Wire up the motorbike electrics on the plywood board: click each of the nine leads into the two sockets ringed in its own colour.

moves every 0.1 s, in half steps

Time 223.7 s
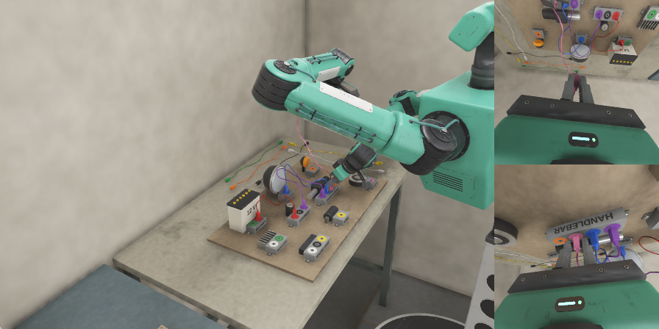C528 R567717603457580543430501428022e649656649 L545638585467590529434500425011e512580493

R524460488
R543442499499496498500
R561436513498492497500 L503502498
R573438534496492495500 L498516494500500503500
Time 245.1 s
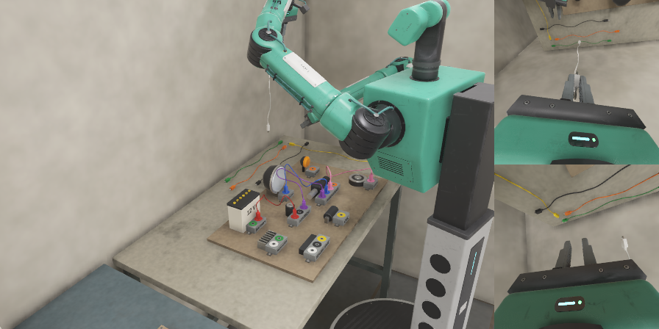C528 R553685679453565560422500438022e659632689 L524590665484597520422500438011e509575572

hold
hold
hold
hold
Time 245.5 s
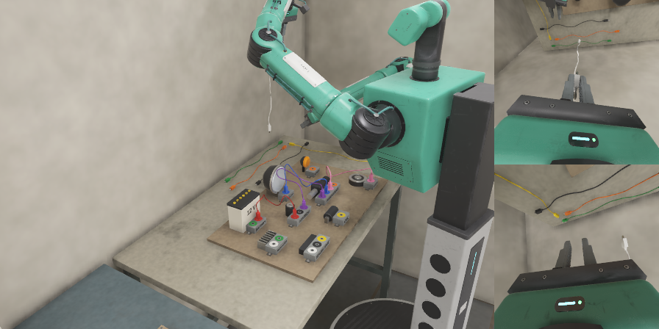C528 R553685679453565560422500438022e659632689 L524590665484597520422500438011e509575572

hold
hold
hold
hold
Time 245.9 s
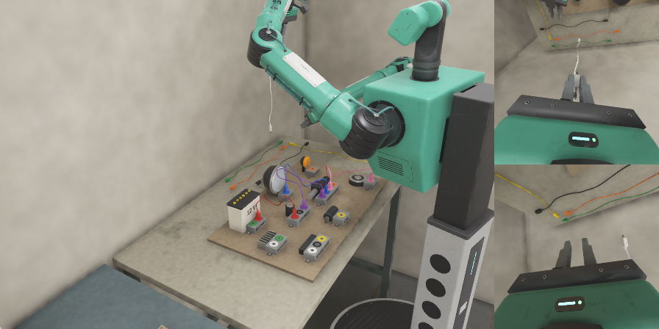C528 R553685679453565560422500438022e659632689 L524590665484597520422500438011e509575572

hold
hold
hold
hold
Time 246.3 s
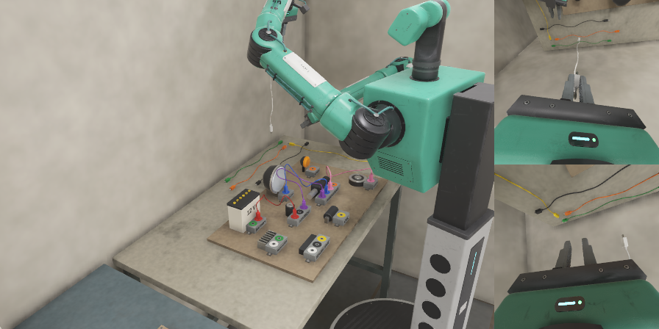C528 R553685679453565560422500438022e659632689 L524590665484597520422500438011e509575572

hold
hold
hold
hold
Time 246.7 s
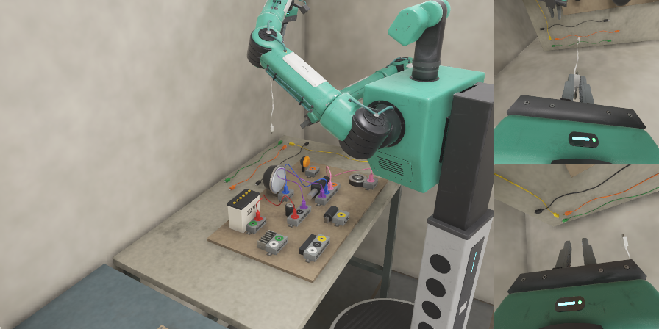C528 R553685679453565560422500438022e659632689 L524590665484597520422500438011e509575572

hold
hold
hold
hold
